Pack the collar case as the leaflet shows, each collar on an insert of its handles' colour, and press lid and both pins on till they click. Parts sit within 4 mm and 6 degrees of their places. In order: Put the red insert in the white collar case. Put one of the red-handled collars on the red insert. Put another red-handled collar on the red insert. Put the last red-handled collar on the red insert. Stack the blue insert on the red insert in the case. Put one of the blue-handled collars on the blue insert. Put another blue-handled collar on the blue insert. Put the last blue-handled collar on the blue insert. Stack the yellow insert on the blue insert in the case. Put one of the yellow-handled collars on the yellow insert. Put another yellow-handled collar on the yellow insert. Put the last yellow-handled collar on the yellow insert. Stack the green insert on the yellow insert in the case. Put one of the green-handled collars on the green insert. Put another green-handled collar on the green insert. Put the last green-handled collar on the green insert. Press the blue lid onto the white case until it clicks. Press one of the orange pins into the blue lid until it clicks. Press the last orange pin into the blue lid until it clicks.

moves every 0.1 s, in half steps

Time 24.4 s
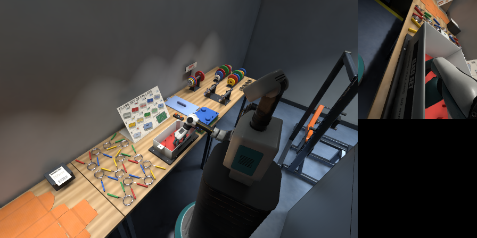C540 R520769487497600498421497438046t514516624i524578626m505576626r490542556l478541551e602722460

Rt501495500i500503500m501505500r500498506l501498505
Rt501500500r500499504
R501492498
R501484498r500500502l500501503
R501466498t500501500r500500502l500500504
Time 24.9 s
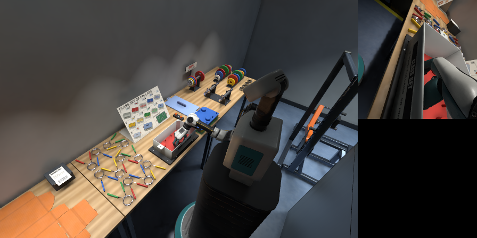C540 R520768487497600498421497438054t515512624i524581626m506582626r490540562l479539556e603722460

R500442497r500500502l500500503
R500416497r500500502
R497392498r500500502
R496386495500498500500t500512500i500488500m500488500r500500502
R494392488498492499500
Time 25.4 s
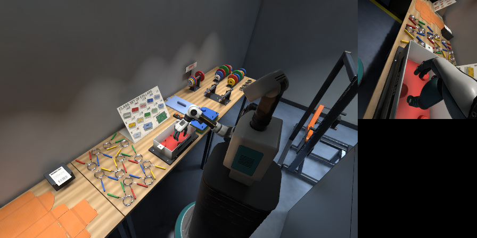C540 R519747487497600499422497438049t515515625i524579626m506579626r490540565l478539559e604719467

R492418481498486499500t500511500i500487500m500487500
R487448477500482500500
R489478479500486500500t500503500i500496500m500495500
R493492487t500504500
R498496496498498499500t500503499i499497499m500497499
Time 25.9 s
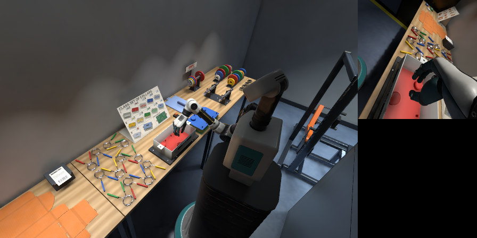C540 R517735483497600498429497430024t515526625i524565626m506565626r490540566l478539559e597718468

Rt500503500i500499500m500500499
R501498498t500501500
Ri500501500
hold
hold
